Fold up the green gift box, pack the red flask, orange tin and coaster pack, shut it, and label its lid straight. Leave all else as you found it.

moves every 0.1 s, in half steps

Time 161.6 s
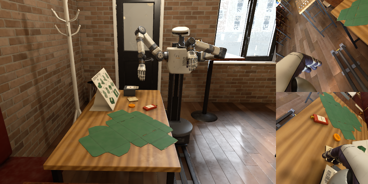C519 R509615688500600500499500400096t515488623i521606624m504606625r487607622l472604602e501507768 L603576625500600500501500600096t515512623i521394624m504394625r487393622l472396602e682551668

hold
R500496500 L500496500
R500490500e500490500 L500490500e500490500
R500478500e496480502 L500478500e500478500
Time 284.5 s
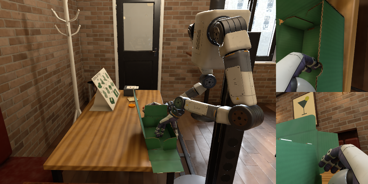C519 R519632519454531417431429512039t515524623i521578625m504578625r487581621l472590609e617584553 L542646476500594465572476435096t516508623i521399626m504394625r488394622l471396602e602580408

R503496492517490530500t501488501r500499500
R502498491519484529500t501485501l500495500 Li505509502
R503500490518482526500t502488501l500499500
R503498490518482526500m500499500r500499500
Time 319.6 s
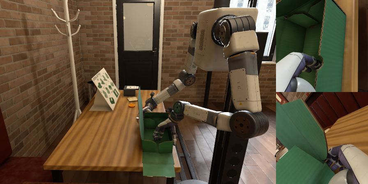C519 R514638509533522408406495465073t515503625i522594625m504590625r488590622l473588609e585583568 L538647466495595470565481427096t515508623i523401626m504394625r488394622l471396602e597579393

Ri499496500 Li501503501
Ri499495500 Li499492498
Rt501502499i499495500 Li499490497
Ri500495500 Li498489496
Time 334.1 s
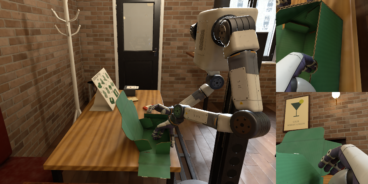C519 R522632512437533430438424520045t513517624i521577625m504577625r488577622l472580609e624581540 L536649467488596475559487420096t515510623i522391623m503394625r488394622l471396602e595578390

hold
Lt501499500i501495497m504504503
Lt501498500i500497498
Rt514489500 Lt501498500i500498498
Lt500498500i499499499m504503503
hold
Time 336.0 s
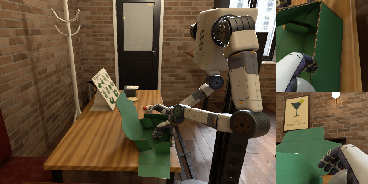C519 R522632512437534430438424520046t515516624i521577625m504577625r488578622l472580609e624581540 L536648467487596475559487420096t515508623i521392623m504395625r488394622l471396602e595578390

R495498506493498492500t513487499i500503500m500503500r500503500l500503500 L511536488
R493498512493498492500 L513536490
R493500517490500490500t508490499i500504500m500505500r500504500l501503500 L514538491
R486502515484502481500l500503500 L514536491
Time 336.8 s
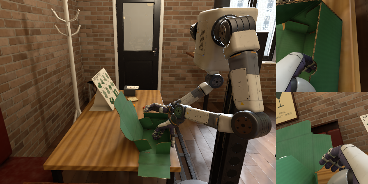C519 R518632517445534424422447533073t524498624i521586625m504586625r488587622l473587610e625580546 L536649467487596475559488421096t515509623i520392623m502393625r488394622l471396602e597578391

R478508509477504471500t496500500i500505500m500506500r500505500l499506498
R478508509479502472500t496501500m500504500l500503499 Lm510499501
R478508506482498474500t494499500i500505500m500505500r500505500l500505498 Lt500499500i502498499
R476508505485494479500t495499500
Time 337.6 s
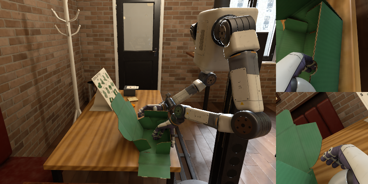C519 R511635518462530412407485535089t514493624i521597625m504597625r488598622l472598606e617581561 L536649467487596475560488421096t516508623i521392623m503393625r488394622l471396602e597578391

R477508501489488484500t500496499i499503501m500505500r500505500l500504498e466502529
R477510501489488482500t501498499i500503500r500504500e462500534 Lm511500502
R477510501489486482500t502498499i500504499m500504500r500504500l500503499e456500539
R477508498490480483500e446496547
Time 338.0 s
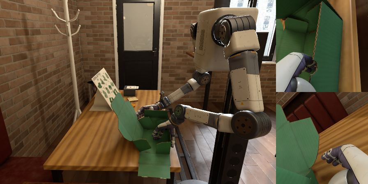C519 R508637518475526407403499526096t513489623i521602625m504602625r487603622l472602604e609581568 L536649467487596475560488421096t516508623i521392623m503393625r488394622l471396602e597578391

R476506492491474486500t503499500i500503499m500503500r500503500l500502499e433494550
R476506489492470487500t503500500 Lt499500500m511500502
R477506488495466486500i500502500m500502500r500502500
R475506487495464486500t502502500l500501499 Lm512500502
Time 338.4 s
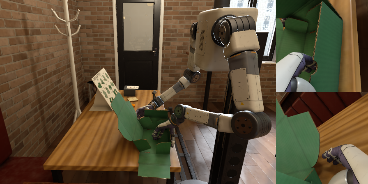C519 R504637516498522402401510504096t516487622i521605624m504605625r487606622l472604603e593579577 L536649467487596475560488421096t516508623i522392623m503393625r488394622l471396602e597578391

R477506488494468488500
R486504492496480492500t501503501
Rt501503501
Rt501504501 Li500497498
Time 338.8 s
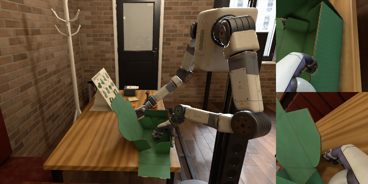C519 R502638514514519403402516488096t516489623i521604625m504606625r487607622l473601604e582579578 L536649467487596475560488421096t515508623i522393624m504394625r488394622l471396602e597578391

R497502500
Rt500502500
hold
Li500497498
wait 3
Rt500501501
hold
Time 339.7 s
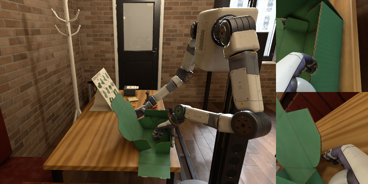C519 R502638514514519403402516489096t516491623i521604625m504606625r487607622l473601604e582579578 L536649467487596475560488421096t515508623i522392623m504393625r488394622l471396602e597578391

Li499497498
Rt499501500
hold
hold
hold
Lt501500500
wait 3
Lt499500500
hold
Rt500501500 Li500496498
hold
hold
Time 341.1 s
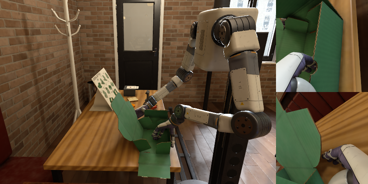C519 R502638514514519403402516489096t515492623i521604625m504606625r487607622l473602604e582579578 L536649467487596475560488421096t516508623i521392623m504393625r488394622l471396602e597578391

Rt501500500 Li501497498
Re510506487
Re516512475
Re519516467 Lt499499500
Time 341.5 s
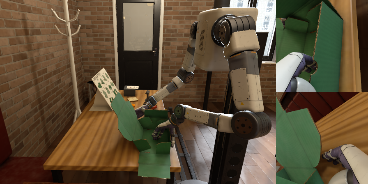C519 R502638514514519403402516489096t515491623i521604625m504606625r487607622l473602604e584580575 L536649467487596475560488421096t516508623i521392623m504393625r488394622l471396602e597578391

Re518516466 Lm511500502
Re514512471
hold
hold
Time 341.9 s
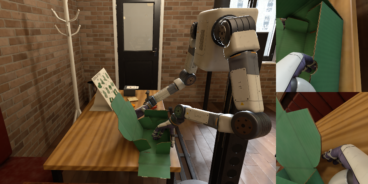C519 R502638514514519403402516489096t516492623i521604625m504606625r487607622l473602604e586582570 L536649467487596475560488421096t515507623i521392623m504393625r488394622l471396602e597578391

hold
Li500496498
R498502499501498498500t500503501i500499500m500498500r500498500l499501500
R502502497500494497500 L515536494487498483500
R506504495498490496500t500505502i500498500m500495500r500495500l500499501 L516536495487494483500t500499500
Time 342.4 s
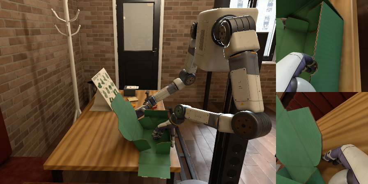C519 R503638513517519403402517486093t515494624i521599626m504604625r487605622l472603603e586582570 L536649467487596475562488422096t515508623i521392623m504393625r488394622l471396602e597579391

R509504492498488496500 L516538495486492485500
R509502492498486499500t500502501i500501499m500495500r500496500l500497501 L518538493486494485500
R512502491497488500500t499500500r500497500l500498501 L516538492
R513502492498490503500t500501500m500495500r500496500l500497501 L513538492486500482500t501500501m511501503
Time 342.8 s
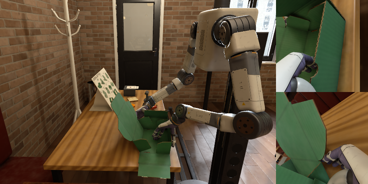C519 R506638512526517405404517477086t515496625i521596627m504599625r487600622l473597606e583582570 L537649468488596474565488425096t515507623i521392623m504392625r488394622l471396602e599579393

R515500494499492512500r500496500 Li500497498
R518498496499494519500t500503499i500498498m500495500r500496500l500498501 Lt501500500
R521498495499496522500i500508498r500496500
R522498497499498522500t500503500m500495500r500496500l499499501 Lm510502502
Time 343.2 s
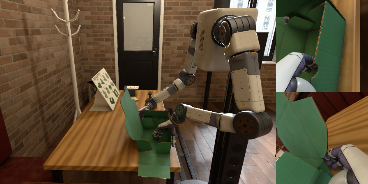C519 R511637511527520406404504473082t514500624i521600626m504594625r488594622l473594607e585582569 L537649468488596474565488425096t517507624i521392623m504393626r488394622l471396602e599579393

R520498497498498523500t501503501i500502500m500499500r500497500l499499500 Lt499501500
R520498497499496519500t501516501i500489502m500495500r500497500 Lt499501500
R515498494500498510500t502529498i500482502m501492499
R510500493t502533496i500481501m501490499
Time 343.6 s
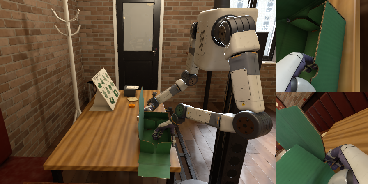C519 R515637510526523406404493471056t515519625i521591627m504589625r488591622l472593608e589583568 L537649468488596474565488425096t516508623i521392623m504393625r488394622l471396602e599579393

R502502487t502522497i500488501 Lt499499500
R499502482t501513496i500485498m500488499r500489500l501490502
R499502474t501502499i500487498r500487500l501488502
R499502467t500498500i500491498m500491500
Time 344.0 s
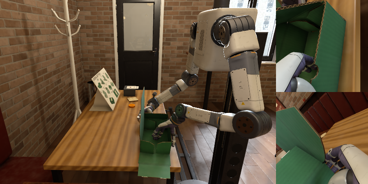C519 R514637509526523406404493472045t515524623i520586626m504583625r488581622l473583609e590583568 L537649468488596474565488425096t515508623i521393624m504394625r488394622l471396602e599579393

R503502462t501497500i500495499m500494500l500496500 Lm510501502
R505502459t501498501i500498500m500497500r500499500
R506504462t501493501i501502500m501502500r500505500l500504500
R503504465t501488502i501504501m501507501r500509500l500509500 L514538491489502482500i501494497m511498501
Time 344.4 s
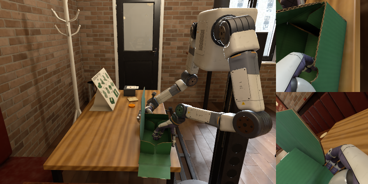C519 R513636507527523407405493471049t514518623i521584625m504581625r488581622l473583609e589583567 L537649468488596474565488425096t515508623i521394624m504396625r488394622l471396602e599579393

Rt501481501i501509500m500513500r500514500l500513498 Lm511497501
R503504470t502486501i500505500m500507500r500507500l500507499 Li501494497
Rt504487500i500507500m500508500r500508500l500506498 Li501494497m511496502
R499502482t506491500i500506500m500506500r500506500l500505498
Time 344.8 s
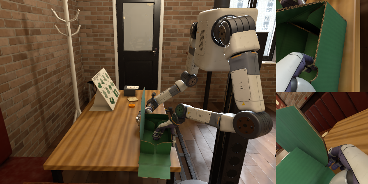C519 R514636505528523407405493470080t511498624i521593626m504593625r487593622l472594607e588584566 L537649467488596474566488425096t515507623i521393623m504395625r488394622l471396602e600579393

R499504484t507492500m500505500 Lm511496502
R498504486t508496501
Lt500501500m511495501
Rt507502501
